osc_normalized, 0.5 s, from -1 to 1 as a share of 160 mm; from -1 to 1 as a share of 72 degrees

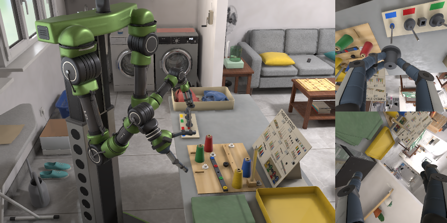R 540 -169 1230, 62 61 -50, -20 73 65, 126, tips 0 -75 146, 12 74 147, -12 74 147. L 186 580 1051, 34 10 -93, -28 96 0, 21, tips 0 20 145, 12 -19 147, -12 -18 146. Base. Camera 1007 -1124 1932, -45 77 -45, 87 50 0

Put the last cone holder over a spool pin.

[0.000, 0.000, 0.000, 0.000, 0.000, 0.000, -1.00, 0.000, 0.000, 0.000, 0.000, 0.000, 0.000, 0.000, 0.000, 0.000, -0.005, 0.000, -0.215, -0.013, 0.015, 0.000, 0.90, 0.000, 0.000, 0.000, 0.000, 0.000, 0.000, 0.000, 0.000, 0.000, 0.000, 0.000, 0.000]
